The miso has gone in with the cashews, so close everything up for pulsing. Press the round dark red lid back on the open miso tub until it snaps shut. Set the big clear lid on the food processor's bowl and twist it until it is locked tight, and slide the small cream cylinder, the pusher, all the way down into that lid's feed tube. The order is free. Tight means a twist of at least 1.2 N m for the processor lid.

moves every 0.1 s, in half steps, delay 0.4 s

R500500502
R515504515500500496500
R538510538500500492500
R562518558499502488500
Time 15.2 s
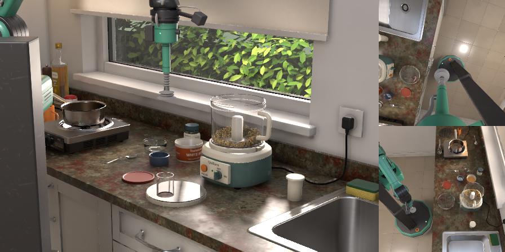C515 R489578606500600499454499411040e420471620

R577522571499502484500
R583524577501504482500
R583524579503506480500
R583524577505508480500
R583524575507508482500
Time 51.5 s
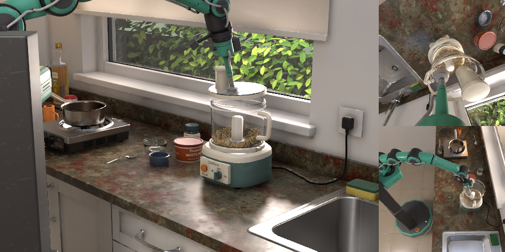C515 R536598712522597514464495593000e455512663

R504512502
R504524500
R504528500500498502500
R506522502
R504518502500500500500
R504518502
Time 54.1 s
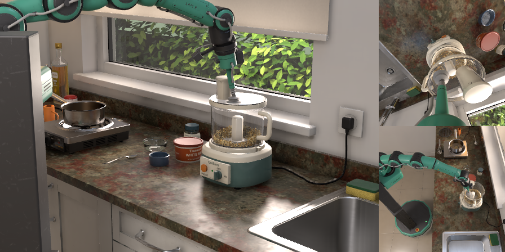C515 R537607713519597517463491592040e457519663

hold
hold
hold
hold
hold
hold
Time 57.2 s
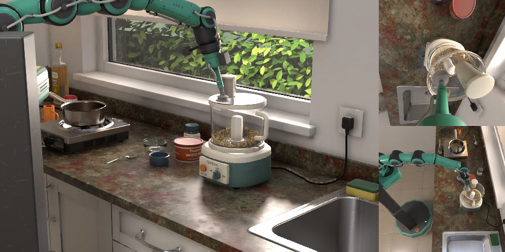C515 R530609718526597502550485586000e452525672

hold
hold
R491530509
R482506507
R474474506496500500500
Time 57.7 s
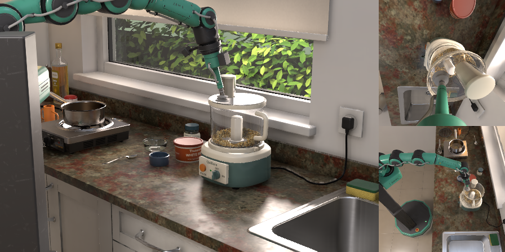C515 R530609718526597501550486585040e452524673

R470440502
R468416496502498498500
R469400486508498498500
R468392476514498499500
R470390474518498499500
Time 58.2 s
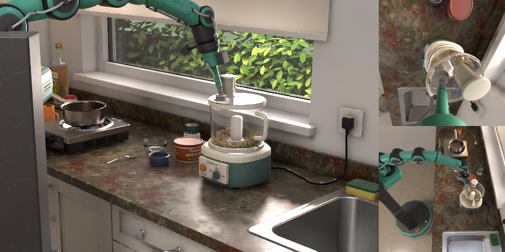C515 R528607720526597501551485585040e450517672

R469392478520498497500
R471406484518498497500
R477426485514498499500
R485458491
hold
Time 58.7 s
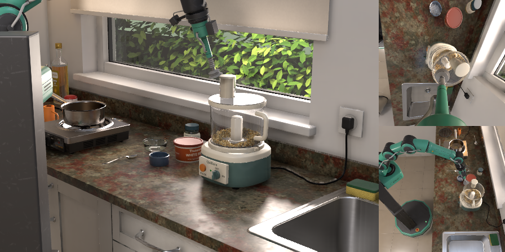C515 R521582717528596510549477584040e441492664

hold
R502500502500500500500
R500500500
hold
hold
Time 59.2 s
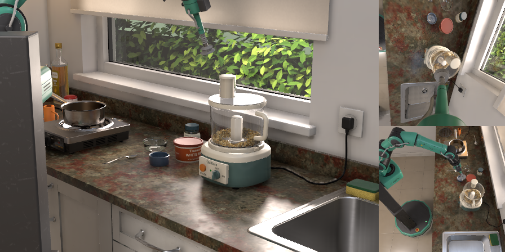C515 R516566714529593520548467582040e433480656

hold
hold
hold
hold
hold
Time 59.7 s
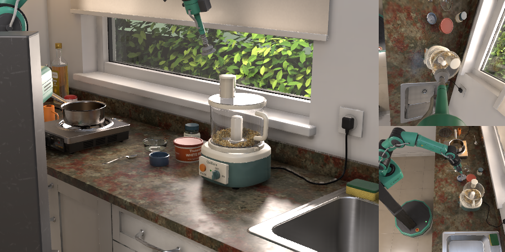C515 R516567714529594520548467582040e434480656

hold
hold
hold
hold
hold
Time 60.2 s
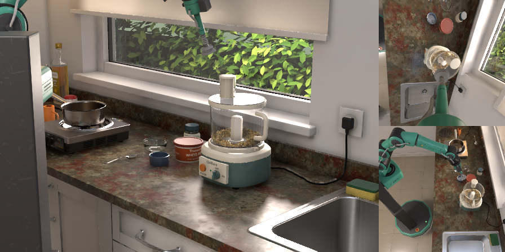C515 R516567714529594520548468582040e434480656

hold
hold
hold
hold
hold
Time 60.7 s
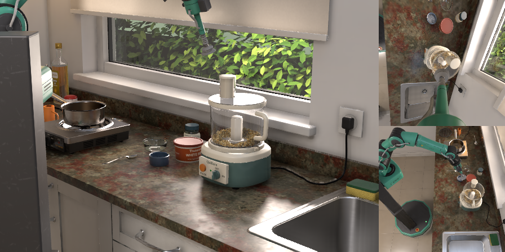C515 R516567714529594520548467582040e434480656

done
